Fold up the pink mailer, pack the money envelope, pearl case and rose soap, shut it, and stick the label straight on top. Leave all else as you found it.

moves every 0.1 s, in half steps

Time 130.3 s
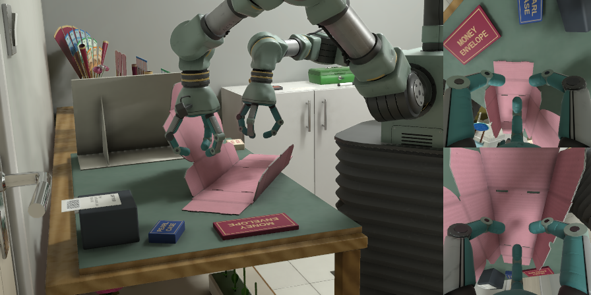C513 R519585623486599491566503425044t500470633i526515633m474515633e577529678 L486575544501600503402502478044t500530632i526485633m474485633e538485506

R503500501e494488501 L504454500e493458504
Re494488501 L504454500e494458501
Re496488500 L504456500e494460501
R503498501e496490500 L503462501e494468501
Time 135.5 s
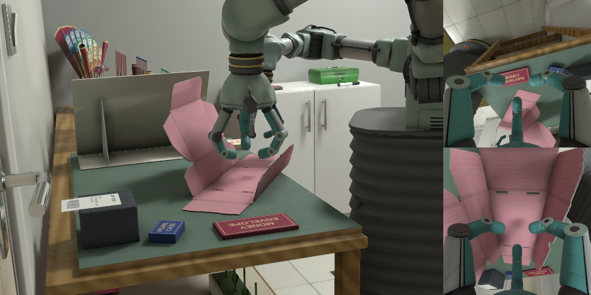C513 R520585624486599491566503425044t500470632i526515633m474515633e569527686 L510564490497599511414504449044t500530632i526485633m474485633e575479465

L526502481518502504500e536546446
L525506484521502505500e535554444
L525510488523504505500e534562442
L523514496526506506500e532570441
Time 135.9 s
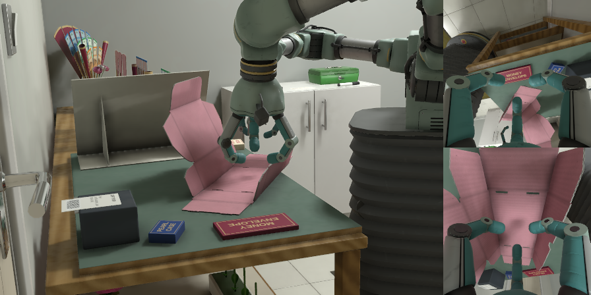C513 R520585624486599491566502425044t500470632i526515633m474515633e569527686 L513565487495597523414507450044t500530632i526485633m474485633e582487456

L523518504526510506500e528580443
L519520514527512508500e518590446
L516524525529516507500e514596451
L511522537530520509500e504602457
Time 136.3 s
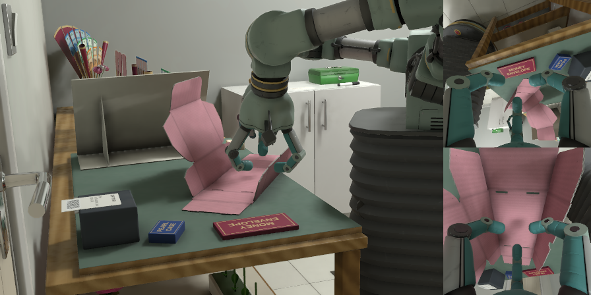C513 R520585624486599491566502425044t500470632i526515633m474515633e569527686 L516569489493592538410511457044t500530632i526485633m474485633e587500446

L508522548530524509500e491606464
L504520562531528510500e484608470
L500516575529532511500e471606480
L496510584528536514500e456606490
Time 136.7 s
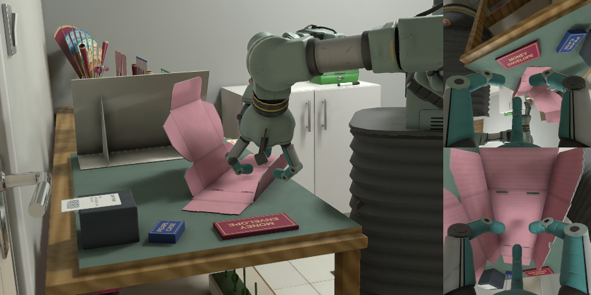C513 R520585624486599491566503425044t500470632i526515633m474515633e569527686 L517572498495583555405512473044t500530632i526485633m474485633e586517441

L495500594527538515500e443604500
L492492602525542516500e432594510
L494484609521544518500
L496476612518548520500
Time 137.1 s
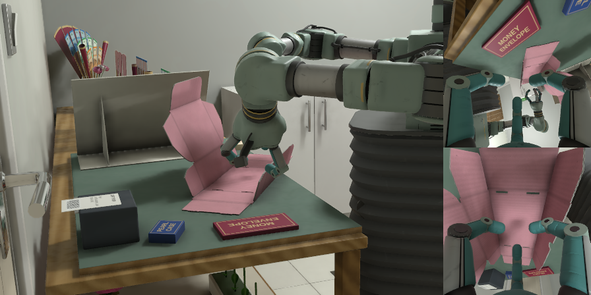C513 R520585624486599491566503425044t500470632i526515633m474515633e569527686 L516572514503575567400506497044t500530632i526485633m474485633e576532442

Re500502496 L496470612514548522500e409556539
L497464611511548524500e406540545
L495464608505546522500e398522556
L487466605494544519500e387508569
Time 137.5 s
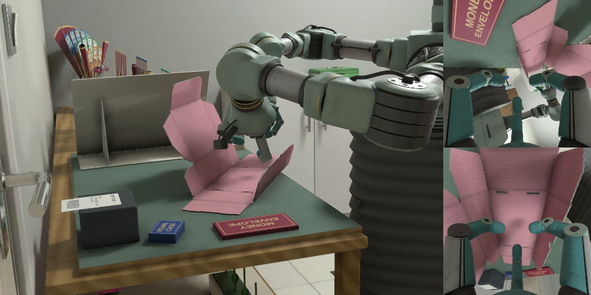C513 R520585624486599491566503425044t500470632i526515633m474515633e569527686 L515567532512571569403493524044t500530632i526485633m474485633e562540448

L473480588480532513500e388496578
L454494571465516508500e385484591
L438506550454498503500e395476592
L430514534447482499500e406474595
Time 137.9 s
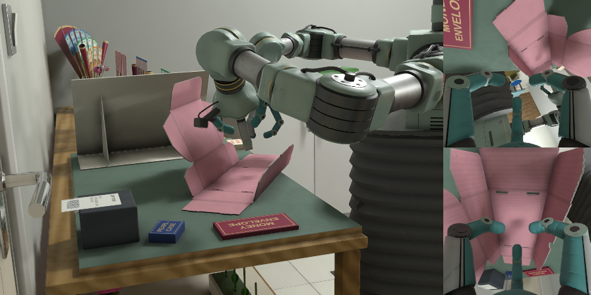C513 R520585624486599491566503425044t500470632i526515633m474515633e569527686 L509566545517581556408493538044t500530632i526485633m474485633e544539462

L428514519446470498500e424474585
L432512510449462498500e433476582
L437508505453458498500e447478573
L444506501459458500500e454476569
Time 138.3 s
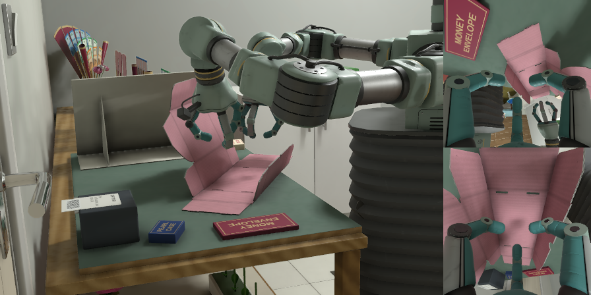C513 R520585624486599491566503425044t500470632i526515633m474515633e569527686 L497569546511594532402504520044t500530632i526485633m474485633e533535475

L450502500462460501500e461480562
L457498501467462502500e467480557
L464494501470466503500e472484552
L470494500475470505500e477486545
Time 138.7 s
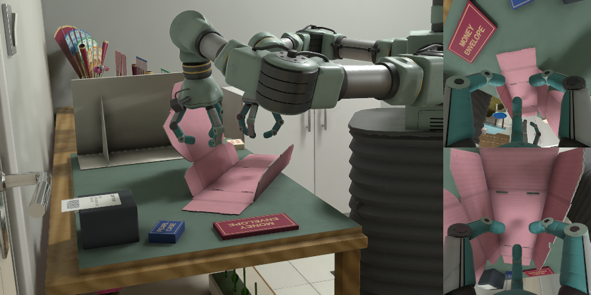C513 R520585624486599491566503425044t500470632i526515633m474515633e569527686 L488570546505599515400506497044t500530632i526485633m474485633e527531484

L476492502480474504500e479490541
L483492502484478504500
L488492502489484504500
hold
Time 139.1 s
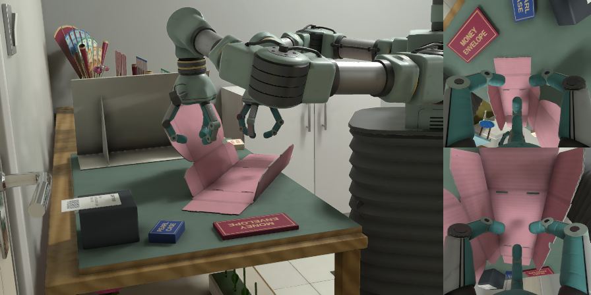C513 R520585624486599491566503425044t500470632i526515633m474515633e569526686 L484569546502600505401503483044t500530632i526485633m474485633e525529489

L498496501496496502500
hold
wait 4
L505496502
hold
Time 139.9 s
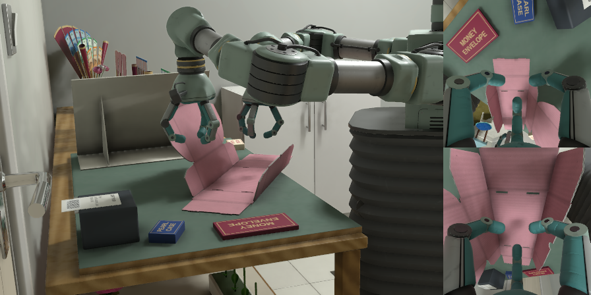C513 R520585624486599491566503425044t500470632i526515633m474515633e569526686 L484569546501600503402502482044t500530632i526485633m474485633e525529489

hold
L503496501
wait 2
Lm502501503
Lm492495504
Lm491495504
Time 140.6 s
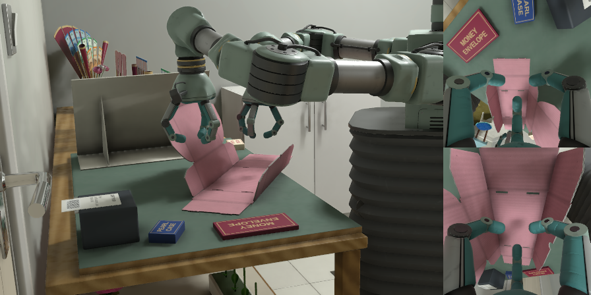C513 R520585624486599491566503425044t500470632i526515633m474515633e569526686 L484569545501600503402502482045t500530632i526485633m473484635e525529489

Lm490494503
Lm493496503
Lm495497503
Lm495497503
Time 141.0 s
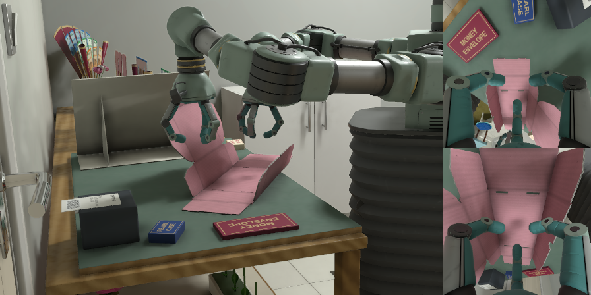C513 R520585624486599491566503425044t500470632i526515633m474515633e569526686 L484569545501600503402502482053t500530632i526485633m462478639e525529489

Lm495497503
Lm495497502
Lm495497502
Lm495497502
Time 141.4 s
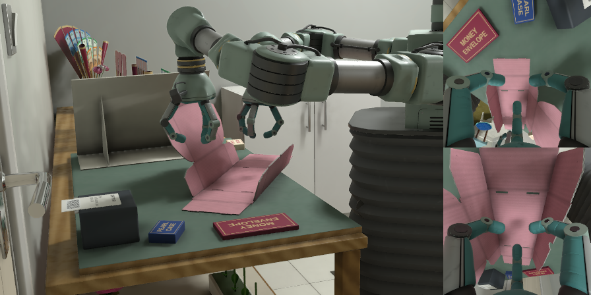C513 R520585624486599491566503425044t500470632i526515633m474515633e569526686 L484569546501600503402502482057t500530632i526485633m456475643e525529489

Lm496498502
Lm496498502
Lm496498502
Rm499500504 Lm496497501
Rm491505504 Lm495497501
Rm491505504 Lm495497501
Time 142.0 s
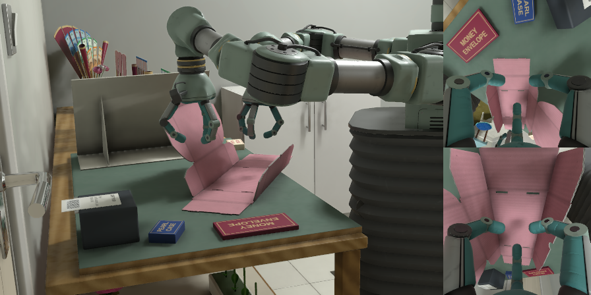C513 R520585624486599491566503425046t500470632i526515633m471516636e569526686 L484569546501600503402502482064t500530632i526485633m448470646e525529489

Rm491506503 Lm495497501
Rm494504503 Lm495497501
Rm495503503 Lm495497500
Rm495502503 Lm495497500
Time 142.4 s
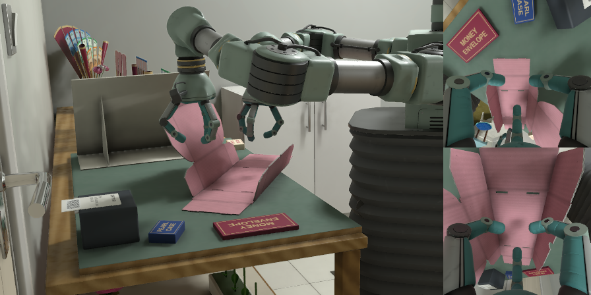C513 R520585624486599491566503425054t500470632i526515633m461522640e569526686 L484569546501600503402502482070t500530632i526485633m441466647e525529489

Rm495503502 Lm495497500
Rm495503502 Lm495497500
Rm496503502 Lm496498500
Rm496502502
Rm496502502
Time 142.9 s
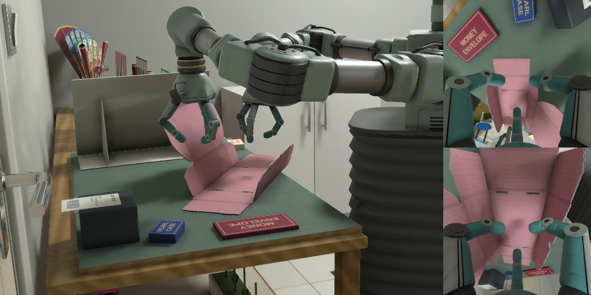C513 R520585624486599491566503425059t500470632i526515633m454527644e569526686 L484569545501600503402502482075t500530632i526485633m434462647e525529489

Rm496502502
Rm496503502
R500498500m496503501 L503504501
R488504495m495503501 L503538501
R475516488500502500500m495503501 L503578501
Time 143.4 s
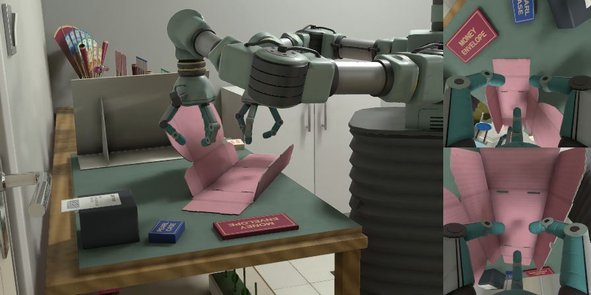C513 R519585623486599491566502425065t500470632i526515633m447531646e569527686 L484572546501600503402502482075t500530632i526485633m434462647e525530489

R472540486m495502501 L499610503
R477564487m495502501 L493622504
R487588493m495503500 L485618506502500504500
R495596496m495503500 L475606512507500508500
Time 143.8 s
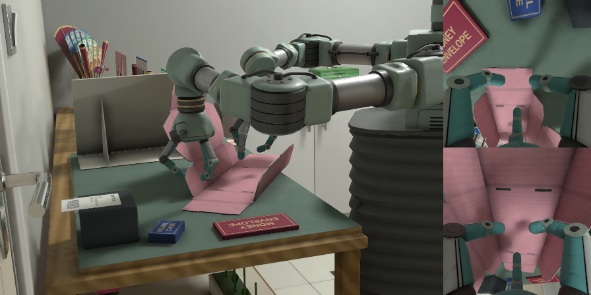C513 R515596621486599491566502425070t500470632i526515633m441534647e566532682 L482592546501600504402501482075t500530632i526485633m434462647e525541489

R502574499m495503500 L457586517514500517500
Rm496503500 L444564519520500523500
Rm496503500 L454536516519500522500
Rm497502500
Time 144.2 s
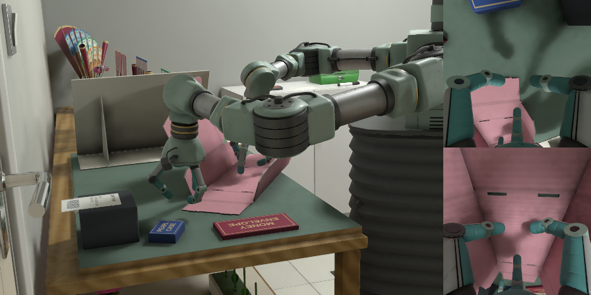C513 R515604621486599491566502425074t500470632i526515633m435538647e566539682 L474602549490599513402493482075t500530632i526485633m434462647e526551489

hold
hold
hold
hold
R501514502 L475498509
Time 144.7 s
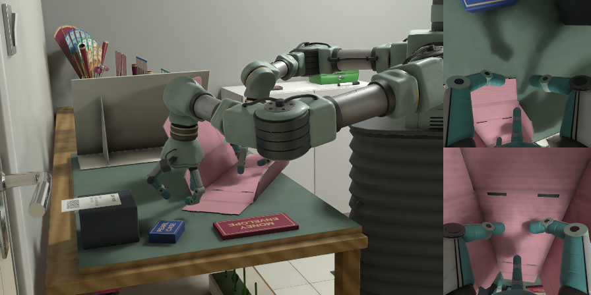C513 R515604621486599491566502424075t500470632i526515633m434539647e566539682 L473603549489598514402491481075t500530632i526485633m434462647e526552488

R501530502 L450500521
R503544501 L442500532
R501546502 L454502541
R503532501 L482502551
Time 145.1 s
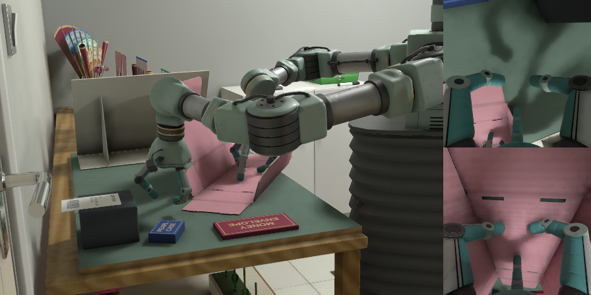C513 R514609621486599491565502424075t500470632i526514631m433539647e566542682 L465603553489598515402492481075t500530632i526485633m434462647e523552496

L507502558
Rm502499500 L533500539496500497500
Rm503499501 L553498510493500492500
Rm505499501 L568496487489500488500m500499500e506498481
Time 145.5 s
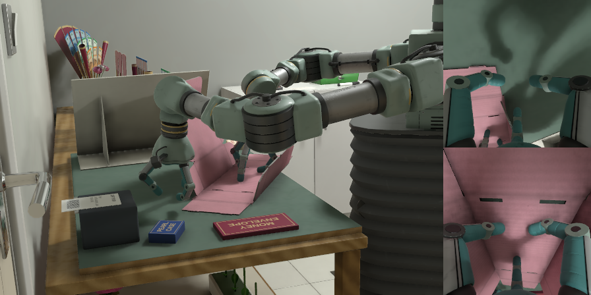C513 R515610621486599490565502424075t500470632i525514629m432539646e566543682 L468603560490599513402493482074t500530632i526485633m434463647e521552500

Rm507498502 L576494481486500483500m499498499e503492485
Rm508498503 L580498492486500483500m499497499e501494493
L582500507487498484500e500500500
L582502525491490489500m500496499e500510504
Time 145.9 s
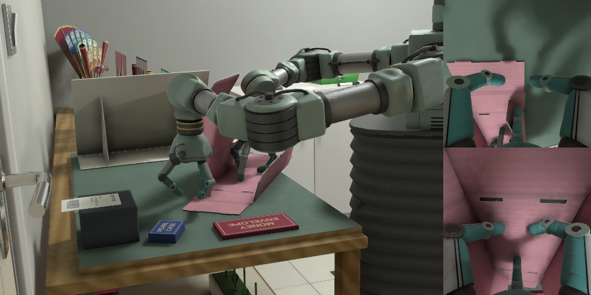C513 R515610621486599490565502424075t500470632i525514630m433539646e566543682 L481603558499600506402500481075t500530632i526485633m433463647e522551497

Rm501499500 L580506538494482494500m501494499
L571508550498470496500m501494499
Rm502499501 L561508560499462498500
Rm503498502 L548506570499456498500m498499500
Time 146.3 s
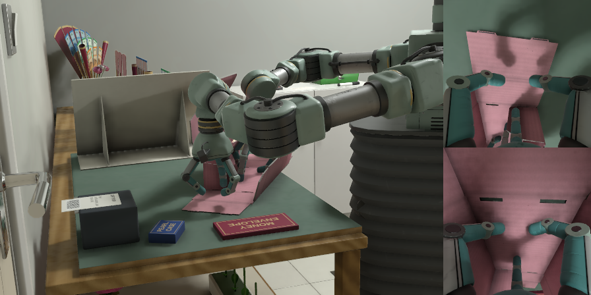C513 R515610621486599490565502424075t500470632i525514629m433538646e566543682 L493605565501600503406502467075t500530632i526485633m435458646e522555500

Rm505498502 L533504576499454498500m496503501
Rm506498502 L510502577499456498500m495507501
L493500570499462498500m495509500
L488498548m497508500
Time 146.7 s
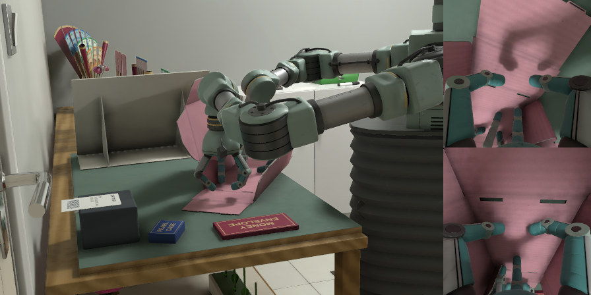C513 R515610621486599490565502424075t500470632i525514629m433538646e566543682 L497605577501600503417503445076t500530632i526485633m431464647e520557510

L491498525500488500500m500504499
Lm501496498
Lm502490497
Lm502488497
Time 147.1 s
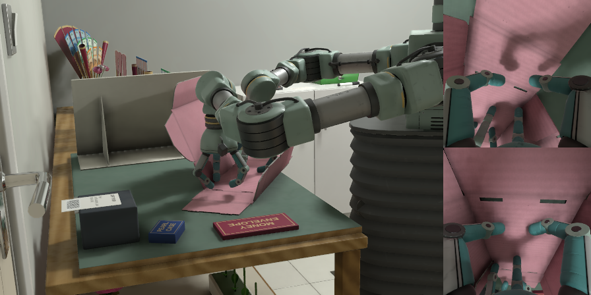C513 R515610621486599490565502424075t500470632i525514629m433539646e566543682 L496605580501600503420503440074t500530632i526485633m434463646e519557513

L501500497m502488498
L508498482500508500500m501493500
L515498462500518500500m501502503
L511498446500528500500m500513505
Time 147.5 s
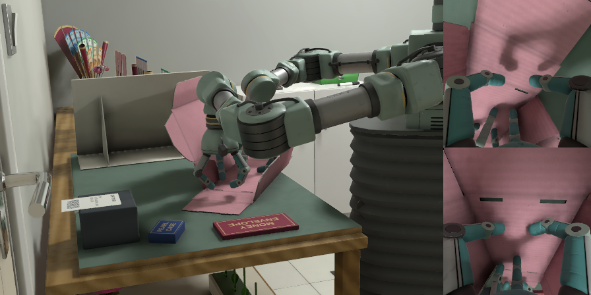C513 R515610621486599490565501424075t500470632i525514629m433539646e566543682 L497605578501600503418503443077t500530632i526485633m436453645e520557511

L503500439501534502500m500513504
L489500438501538502500m498508501
L475498438501538502500m498500499
L462498443500540500500m499497498
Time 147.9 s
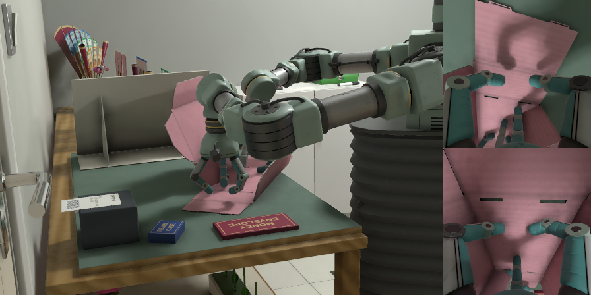C513 R515610621486599490565502424075t500470632i525514629m433539646e566543682 L496605568501600503408502461073t500530632i526485633m435465648e522556501

L459498443500536500500
L488492429500528500500
L526484410500518500500
L559478396500510500500
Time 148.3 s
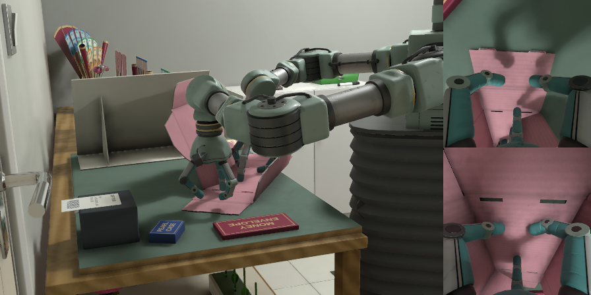C513 R515610621486599490565501424075t500470632i525514629m433539646e566543682 L492605557501600503402502478074t500530632i526485633m434462647e524552493

L574478393500506500500
L579482404500504500500
L581488423500504500500
L581494448
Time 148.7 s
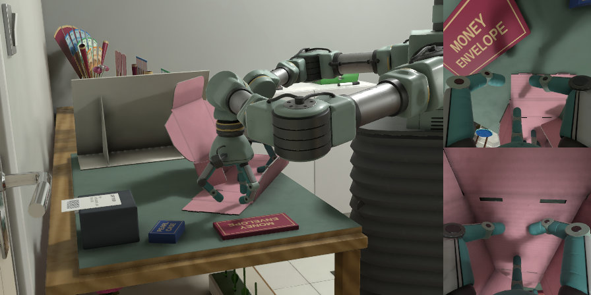C513 R515610621486598490565502424075t500470632i525514629m433538646e566543682 L505602540501600504402501481074t500530632i526485633m434462647e534550475

L578500475
L565502514
L546504546
L508502555
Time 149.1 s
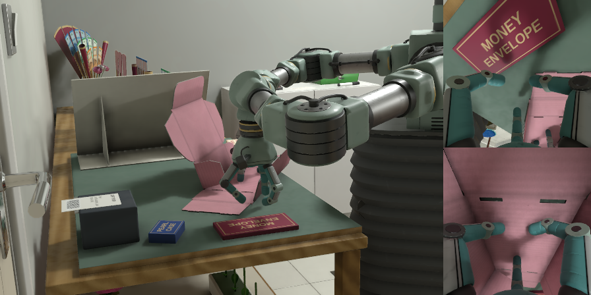C513 R515610621486598490565502424075t500470632i525514629m433538646e566543682 L516602539501600504402501482074t500530632i526485633m434462647e537551471

L469502547
L440500536
L429500532m499500500
L434502541
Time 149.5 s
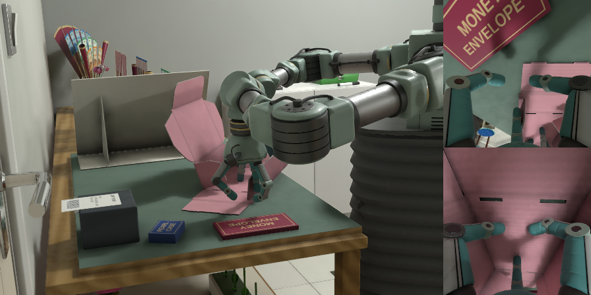C513 R515610621486598490565502424075t500470632i525514629m433538646e566543682 L509603546502600504402502482074t500530632i526485633m435461647e531552479

L442504552m498500499
L454506566499506503500m497502499
L465506574499512503500m496503499
L480508580501520502500m494504499
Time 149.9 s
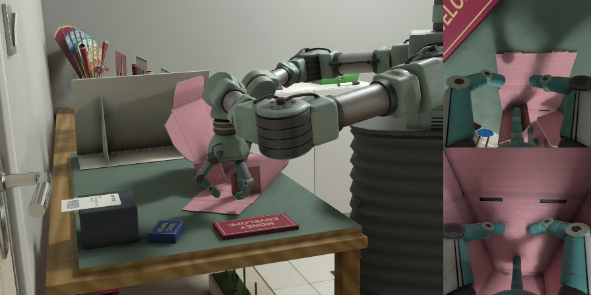C513 R515610621486598490565502424075t500470632i525514629m433538646e566543682 L501604554501600503401502484074t500530632i526485633m435461647e526552489

L496508580501526502500m494503499
L514508579501530502500m496500499
L532506574501532502500m499497500e481510561
L547502561500530500500m503493500e488514548
